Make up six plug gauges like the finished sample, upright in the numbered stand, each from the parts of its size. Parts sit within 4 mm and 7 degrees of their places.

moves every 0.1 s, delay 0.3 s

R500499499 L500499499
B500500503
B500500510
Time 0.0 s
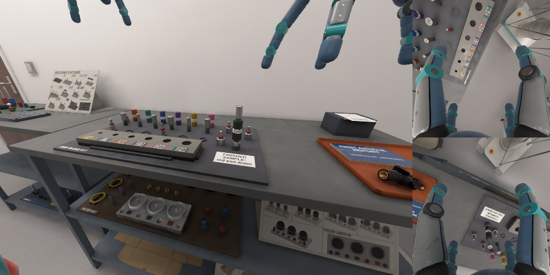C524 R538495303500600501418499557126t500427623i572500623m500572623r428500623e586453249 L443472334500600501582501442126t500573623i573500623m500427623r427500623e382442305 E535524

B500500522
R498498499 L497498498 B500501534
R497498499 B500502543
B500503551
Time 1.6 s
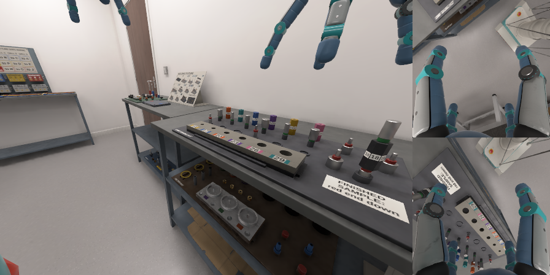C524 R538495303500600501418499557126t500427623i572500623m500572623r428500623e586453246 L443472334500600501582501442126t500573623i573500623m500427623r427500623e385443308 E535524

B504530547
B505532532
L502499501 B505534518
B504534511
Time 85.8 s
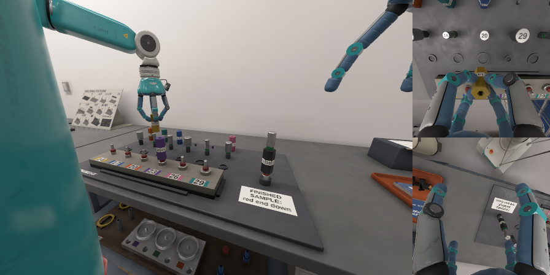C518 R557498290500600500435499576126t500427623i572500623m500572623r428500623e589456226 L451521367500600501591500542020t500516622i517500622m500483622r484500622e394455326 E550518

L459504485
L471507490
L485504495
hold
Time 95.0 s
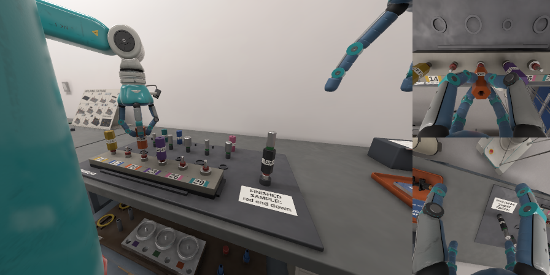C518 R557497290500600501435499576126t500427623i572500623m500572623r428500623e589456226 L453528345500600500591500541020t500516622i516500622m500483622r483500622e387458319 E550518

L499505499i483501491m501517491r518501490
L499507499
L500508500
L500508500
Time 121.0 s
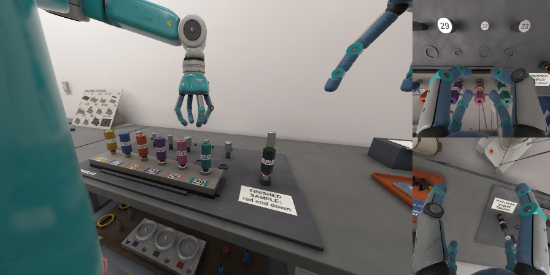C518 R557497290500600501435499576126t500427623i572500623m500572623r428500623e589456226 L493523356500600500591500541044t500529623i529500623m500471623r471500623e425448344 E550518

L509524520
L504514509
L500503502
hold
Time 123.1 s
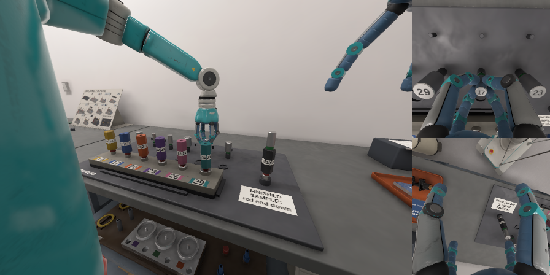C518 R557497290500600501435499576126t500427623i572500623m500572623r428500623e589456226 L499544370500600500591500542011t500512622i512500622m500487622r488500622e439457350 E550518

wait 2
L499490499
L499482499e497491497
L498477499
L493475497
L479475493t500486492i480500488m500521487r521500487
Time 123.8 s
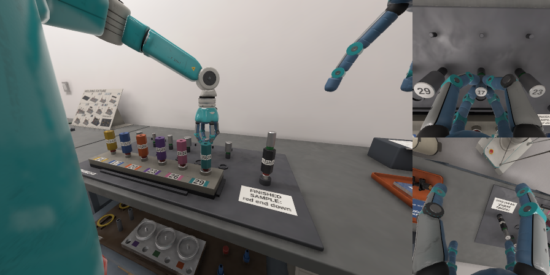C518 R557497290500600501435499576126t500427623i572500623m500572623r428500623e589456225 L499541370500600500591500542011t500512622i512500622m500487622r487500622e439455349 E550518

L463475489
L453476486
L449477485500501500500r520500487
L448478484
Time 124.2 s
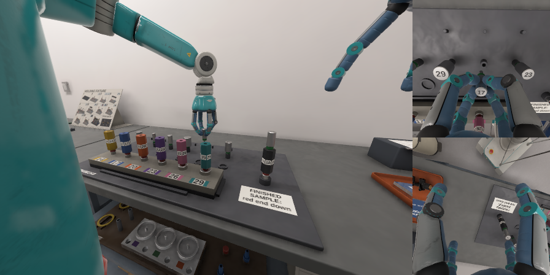C518 R557497290500600500435499576126t500427623i572500623m500572623r428500623e588456225 L493531368500600500591500542011t500512622i512500622m500487622r488500622e427451345 E550518

L448478484
L448478484
L448477484
L449478484e460520462
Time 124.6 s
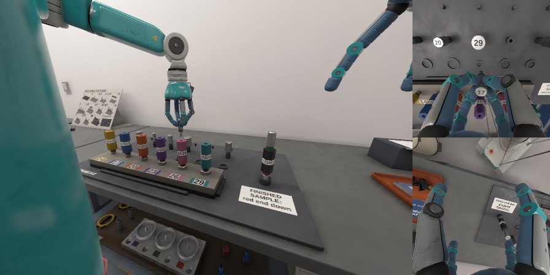C518 R557497290500600500435499576126t500427623i572500623m500572623r428500623e589456226 L472522362501600501591499541011t500512622i512500622m500487622r488500622e403454334 E550518

L450482485499501500500e465521461
L456493487e474517465
L464502489e480515470
L481503494
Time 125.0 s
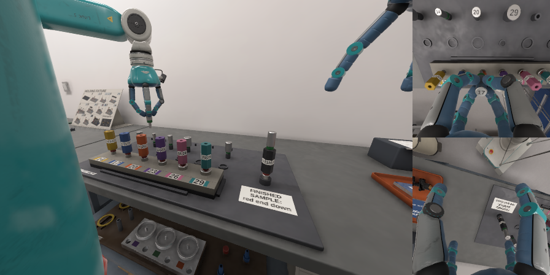C518 R557497290500600501435499576126t500427623i572500623m500572623r428500623e589456226 L450513355501600501591499542011t500512622i512500622m500487622r488500622e385462317 E550518

L494501498
hold
hold
L499502499500495501500
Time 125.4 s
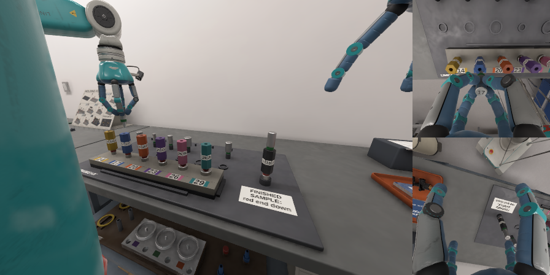C518 R557497290500600501435499576126t500427623i572500623m500572623r428500623e589456226 L438514351501600500591499541011t500512622i512500622m500487622r488500622e380466309 E550518

L498505499500491500500
L499506499500493500500
L499505500
L500504500t500487492m499520488r520500488
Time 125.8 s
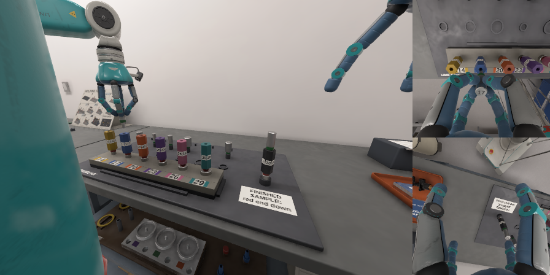C518 R557498290500600501435499576126t500427623i572500623m500572623r428500623e589456226 L437515351500600500590500543011t500512622i512500622m500487622r488500622e380466308 E550518

L500502499
L500502499
L499502500
L499505500
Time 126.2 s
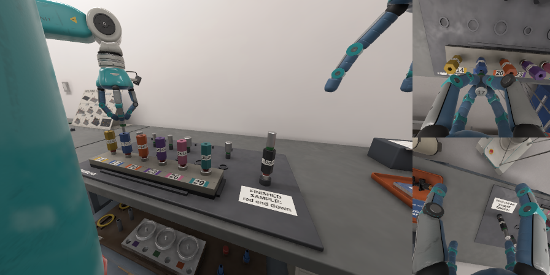C518 R557498290500600501435499576126t500427623i572500623m500572623r428500623e589456226 L437518351500600500587500549011t500512622i512500622m500487622r488500622e380465308 E550518

L499507499
L500508499
L500508500
L500505500
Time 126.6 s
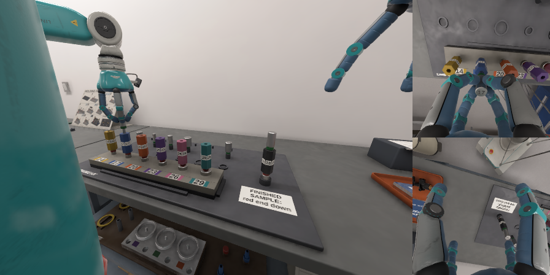C518 R557498290500600501435499576126t500427623i572500623m500572623r428500623e589456226 L437520351500600500587500549011t500512622i512500622m500487622r488500622e380465308 E550518

hold
Li480500487m499521487
hold
Lt500490494i485500491m499516491r516500491
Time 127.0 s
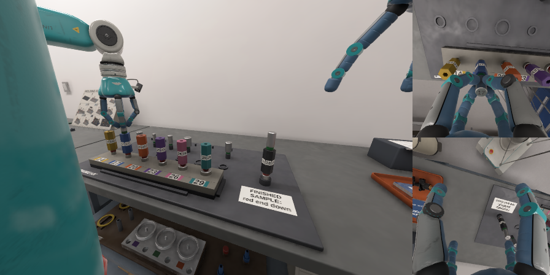C518 R557498290500600501435499576126t500427623i572500623m500572623r428500623e589456226 L437523351500600500587500549011t500512622i512500622m500487622r488500622e380465308 E550518

Lt500496498i495500497m500506497r506500497
L499499499t500501500i501500500m500499500r499500500
Lt500502500i502500500m500498500r498500500
Lt500503500i503500500m500497500r497500500
Lt500504500i504500500m500496500r496500500
Lt500512500i512500500m500488500r488500500
L499497500t500511501i511500501m500489501
L499494500t500509501i509500501r491500501
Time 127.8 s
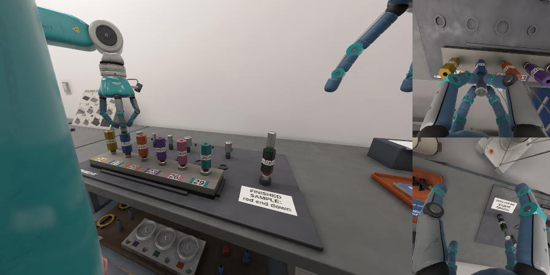C518 R557498290500600501435499576126t500427623i572500623m500572623r428500623e589456226 L437523351500600500587500549017t500515622i515500622m500485622r485500622e380465308 E550518

L500485500i505500501e499504500
L501476502m500498500
L502476515500501500500
L504483529500502500500m500499500r499500500
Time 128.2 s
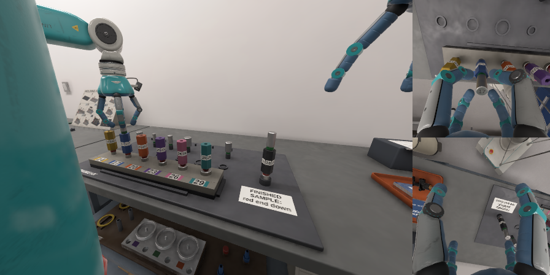C518 R557498290500600501435499576126t500427623i572500623m500572623r428500623e589456226 L437520351500600500587500549040t500527623i526500623m500474623r474500623e380466308 E550518

L506499539500502500500
L506515542500502500500
L505525541501502500500
L505529539501502500500
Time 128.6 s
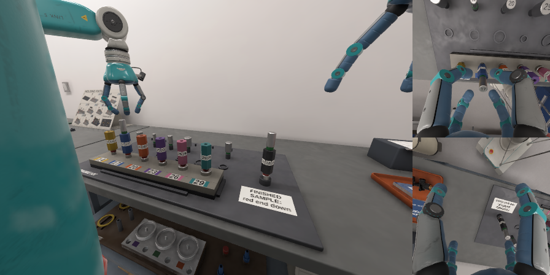C518 R557498290500600501435499576126t500427623i572500623m500572623r428500623e589456226 L438514362500600500588500547041t500527623i527500623m500473623r473500623e384462315 E550518

L505530539501503500500
L505529537
L504526531501502499500
L503521524
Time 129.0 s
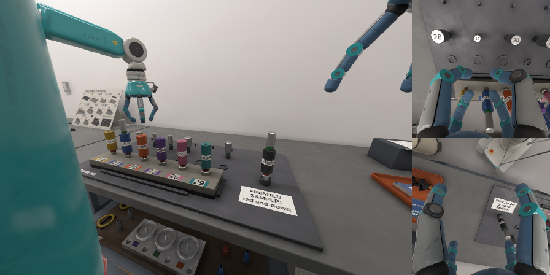C518 R557498290500600501435499576126t500427623i572500623m500572623r428500623e589456226 L441526379499600499590501543042t500527623i527500623m500473623r472500623e395457327 E550518

L502511513
hold
hold
hold
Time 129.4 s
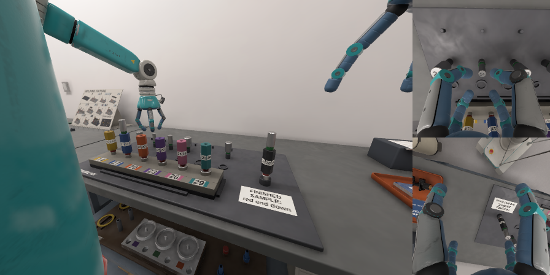C518 R557498290500600501435499576126t500427623i572500623m500572623r428500623e589456225 L442535390500600499591500542042t500527623i527500623m500473623r472500623e403456334 E550518

L500509500t500495500i496500500m500504500r504500500
L501519500501501500500t500488500i489500500m500512500r512500500
L501520500t500488500i488500500m500512500r512500500
L500514499500500500500t500488500i488500500m500512500r513500500
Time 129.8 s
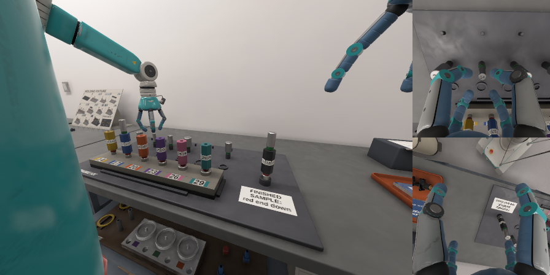C518 R557498290500600501435499576126t500427623i572500623m500572623r428500623e589456226 L442537390500600500591500542040t500527623i527500623m500473623r473500623e405456336 E550518

L499507499t500494500i495500500m500506500r506500500
Lt500496500i495500500m500506500r506500500
Lt500496498i495500498m500505498r506500498
Lt500493496i489500495m500511494r511500494
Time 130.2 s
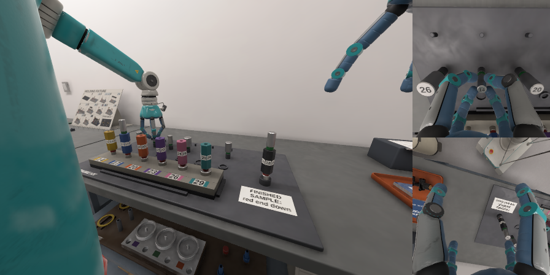C518 R557498290500600501435499576126t500427623i572500623m500572623r428500623e589456226 L443544390500600500591500541016t500514624i515500623m500485624r485500624e407456337 E550518

Lt500490494i486500492m500514491r514500491
Lt500491495i489500494m500512493r512500493
L500495499t500492496m500511494r510500494
L500489499i490500495r510500495
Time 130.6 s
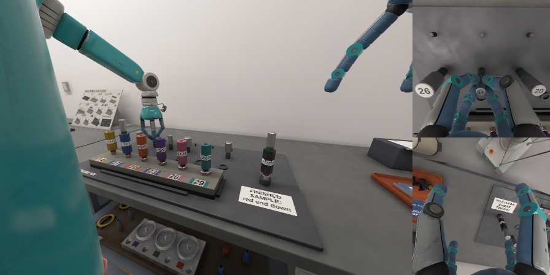C518 R557498290500600501435499576126t500427623i572500623m500572623r428500623e589456226 L443544390500600500591500541010t500511623i512500622m500488623r489500623e407456338 E550518

L499484499
L498480498
L495476492t500491495i488500493m500513493r512500493
L489473482t500490494i487500492m500514492r514500492
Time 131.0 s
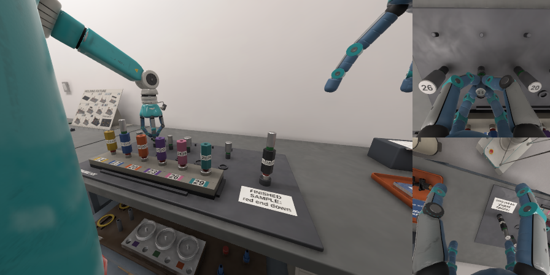C518 R557498290500600501435499576126t500427623i572500623m500572623r428500623e589456226 L443541390500600500591500541009t500511623i511500622m500488622r489500622e407456337 E550518

L482471473t500489494i485500491m500516491r515500491
L479470468
L478470467499501500500i485500491m500517490r516500490
L478470466t500489494
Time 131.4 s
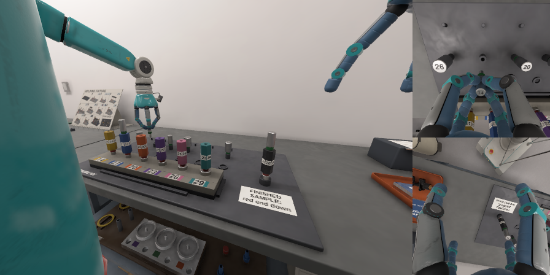C518 R557498290500600500435499576126t500427623i572500623m500572623r428500623e589456225 L440531385500600501591500541009t500510622i511500622m500488622r489500622e400456332 E550518

L478471466r516500491
L478474465
L479482467
L481495472
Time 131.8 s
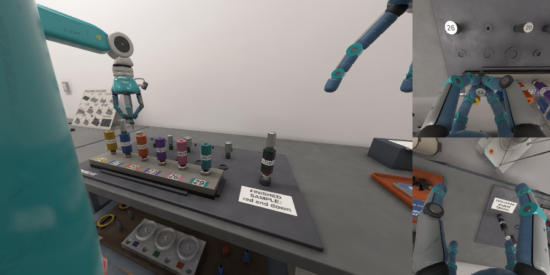C518 R557498290500600500435500576126t500427623i572500623m500572623r428500623e589456226 L430519371500600501591500541009t500510622i511500622m500488622r489500622e386459317 E550518

L486503480e490507478
L494503490
L499500497
hold
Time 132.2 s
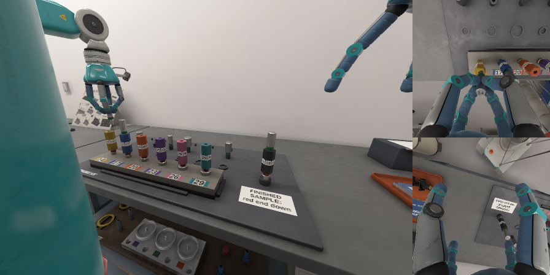C518 R557498290500600501435500576126t500427623i572500623m500572623r428500623e589456226 L422514358500600501591500541009t500510622i511500622m500488622r489500622e378461303 E550518

hold
hold
hold
L499500501
hold
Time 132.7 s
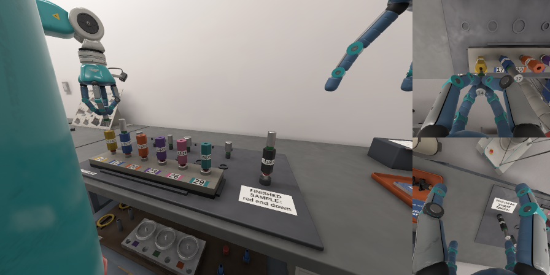C518 R557497290500600501435499576126t500427623i572500623m500572623r428500623e589456226 L421514356500600500591500541009t500510622i511500622m500488622r489500622e377462300 E550518

hold
hold
L500503499500497501500
L500508498500495501500
L500507498500496501500
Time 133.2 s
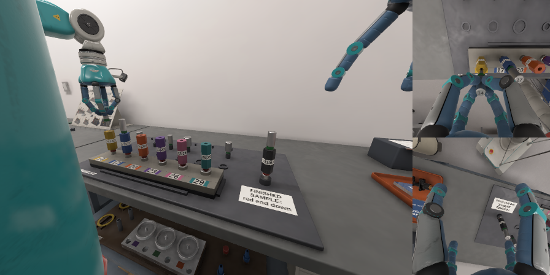C518 R557497290500600501435499576126t500427623i572500623m500572623r428500623e589456226 L421514356500600500591500541009t500510622i511500622m500488622r489500622e377462300 E550518

L500504499
L500502500
L499502500
L499505500
